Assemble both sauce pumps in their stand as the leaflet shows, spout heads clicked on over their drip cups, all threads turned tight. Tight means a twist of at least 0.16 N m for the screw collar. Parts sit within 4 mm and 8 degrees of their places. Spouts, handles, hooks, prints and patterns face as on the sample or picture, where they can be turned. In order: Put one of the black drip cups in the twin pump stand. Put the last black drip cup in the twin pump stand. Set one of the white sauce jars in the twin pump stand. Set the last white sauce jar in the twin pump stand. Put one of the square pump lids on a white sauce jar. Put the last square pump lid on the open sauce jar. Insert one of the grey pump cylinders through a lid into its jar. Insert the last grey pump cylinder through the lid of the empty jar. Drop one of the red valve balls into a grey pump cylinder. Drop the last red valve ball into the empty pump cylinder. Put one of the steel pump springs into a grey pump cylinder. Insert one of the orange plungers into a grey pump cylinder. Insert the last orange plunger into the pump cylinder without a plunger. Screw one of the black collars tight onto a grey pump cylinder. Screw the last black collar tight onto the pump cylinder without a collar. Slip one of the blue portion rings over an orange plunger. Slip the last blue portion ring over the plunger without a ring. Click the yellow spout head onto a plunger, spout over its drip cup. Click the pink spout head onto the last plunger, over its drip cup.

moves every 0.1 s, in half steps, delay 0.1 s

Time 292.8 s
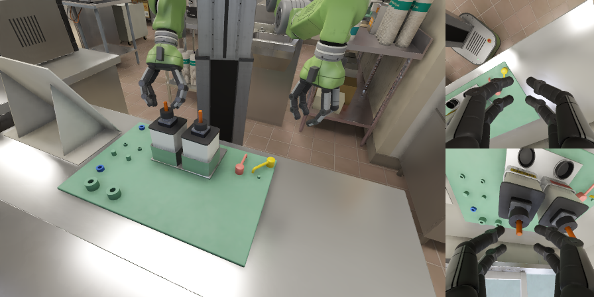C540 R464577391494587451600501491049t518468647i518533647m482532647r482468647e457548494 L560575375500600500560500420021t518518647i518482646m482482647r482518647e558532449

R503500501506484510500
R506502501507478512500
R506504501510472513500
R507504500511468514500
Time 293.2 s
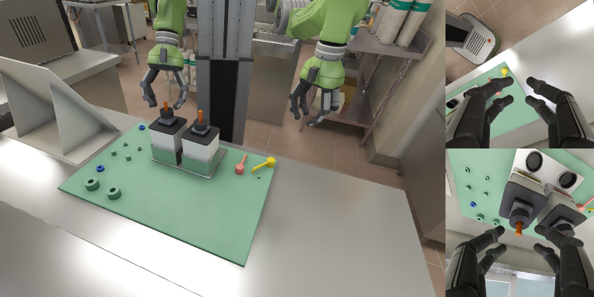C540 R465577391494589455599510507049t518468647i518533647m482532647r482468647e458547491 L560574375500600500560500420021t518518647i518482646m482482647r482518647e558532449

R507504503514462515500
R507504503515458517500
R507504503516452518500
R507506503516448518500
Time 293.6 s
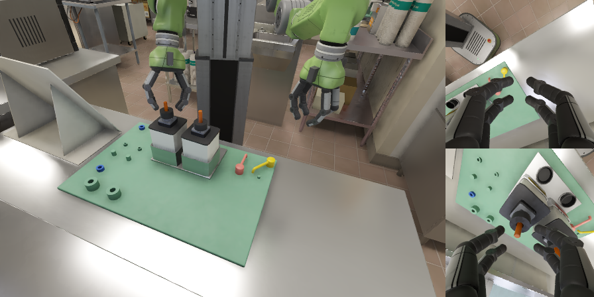C540 R466579391496593464590519538049t518468647i518533647m482532647r482468647e458545486 L560574375500600500560500420021t518518647i518482646m482482647r482518647e558532449

R506506506516442518500
R504506507518438517500
R504504507519434516500
R502504508519430516500
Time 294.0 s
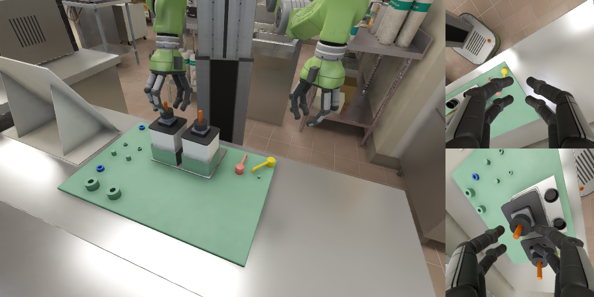C540 R467580392497597475561522576049t518468647i518533647m482532647r482468647e459541481 L560574375500600500560500420021t518518647i518482646m482482647r482518647e558532449

R499504510520428513500
R499504510519426512500
R498504508520424509500e503488470
R495504508519422507500e503494467
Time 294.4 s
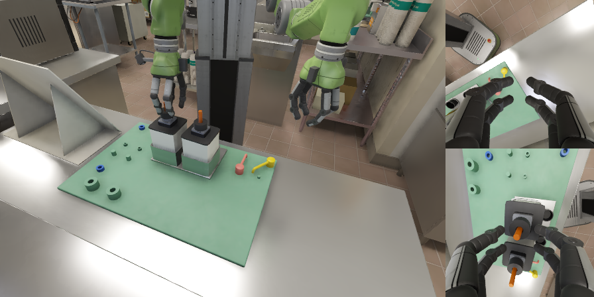C540 R467582394499599488511512599049t518468647i518533647m482532647r482468647e460537476 L560574375500600500560500420021t518518647i518482646m482482647r482518647e558532449

R493502504519422505500e501494467
R493502504517424501500e502492468
R493502504510426501500
R491502505503428501500e500496496
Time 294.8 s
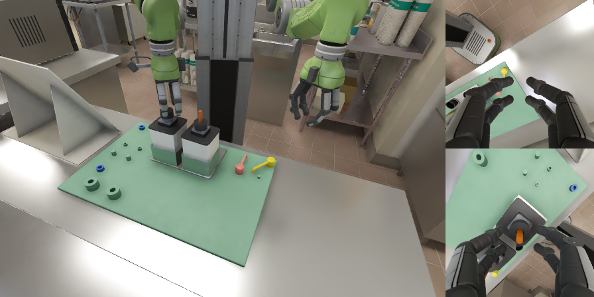C540 R466582395500600499457501590049t518468647i518533647m482532647r482468647e460535471 L560575374500600500560500420021t518518647i518482646m482482647r482518647e558531449

R491502505501430502500e499502498
R495502503500434500500
R496502500500436500500
R496502500500440500500e499500498
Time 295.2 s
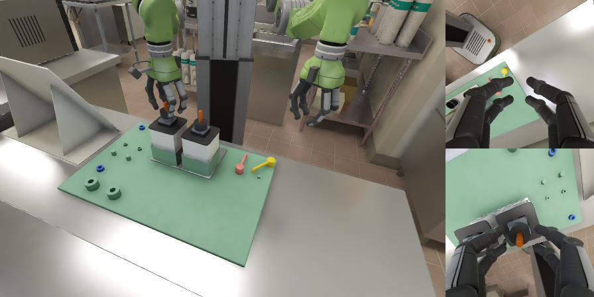C540 R465583395500600500419500559049t518468647i518533647m482532647r482468647e460535471 L560574375500600500560500420021t518518647i518482646m482482647r482518647e558532449

R496502500500446500500
R497500499500448500500
R497500499500452500500
R498502501500458500500
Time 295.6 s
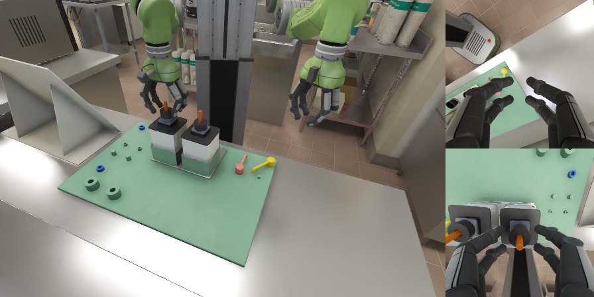C540 R464584394500600500403500524049t518468647i518533647m482532647r482468647e460534471 L560574374500600500560500420021t518518647i518482646m482482647r482518647e558532449

R498500501500464500500
R500500500500470500500
R500500500500476500500
R500500500500480500500
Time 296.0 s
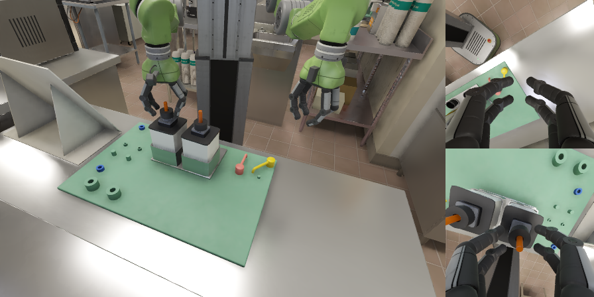C540 R464584394500600500400500501049t518468647i518533647m482532647r482468647e460533470 L560574375500600500560500420021t518518647i518482646m482482647r482518647e558532449

R500500500497486499500
R500498500497492499500
R499498503
Re500514493
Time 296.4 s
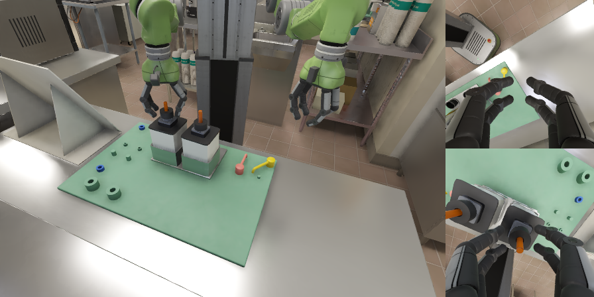C540 R464584394500600499400500493049t518468647i518533647m482532647r482468647e460533471 L560574375500600500560500420021t518518647i518482646m482482647r482518647e558532449

Re500514493
hold
hold
Rt500504500i500497500m500497500r500503500
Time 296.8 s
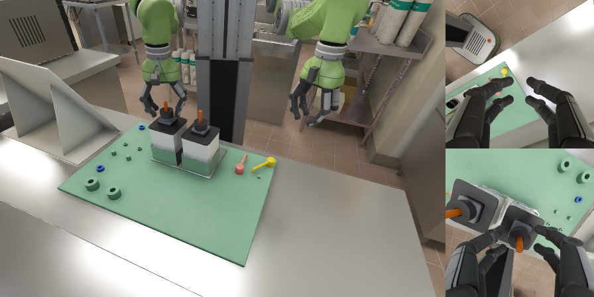C540 R464584394500600499400500493049t518468647i518533647m482532647r482468647e460534470 L560575374500600500560500420021t518518647i518482646m482482647r482518647e558532449

Rt500509500i500491500m500491500r500508500
R499500503502500499500t500513500i500488500m500487500r500512500
Rt500512500i500487500m500487500r500512500
Rt500506500i500494500m500494500r500505500
Rt500503500i500495500m500495500r500505500
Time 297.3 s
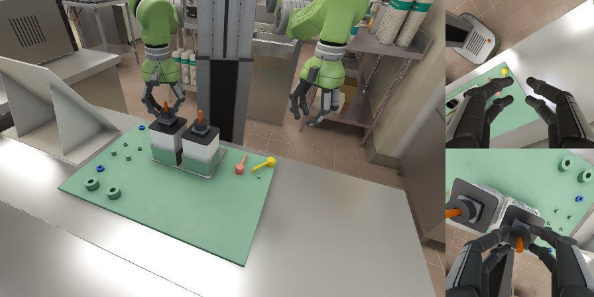C540 R464584394500600500400500493023t518481647i518521647m482520647r482479647e460534470 L560574375500600500560500420021t518518647i518482646m482482647r482518647e558532449

Rt500505498i500494498m500494498r500505498
Rt500510496i500488495m500487495r500512496
Rt500511495i500486494m500485494r500513495
Rt500509497i500489496m500488496r500510497
Rt500509497i500489496m500488496r500511496
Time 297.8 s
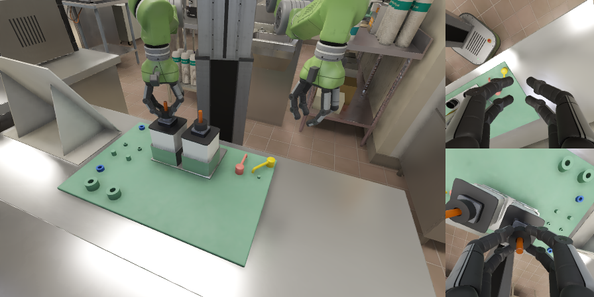C540 R464584394500600500400500493017t518484646i518517646m482517646r482483646e460534470 L560574375500600500560500420021t518518647i518482646m482482647r482518647e558532449

Rt500510496i500487495m500487495r500513495
R501498502498504501500t500511495i500485494m500484493r500515494
R501500502498524501500t500514494i500481492m500480491r500519492
R499502503500550500500t500514494i500480492m500479491r500520492
R499502503500578500500
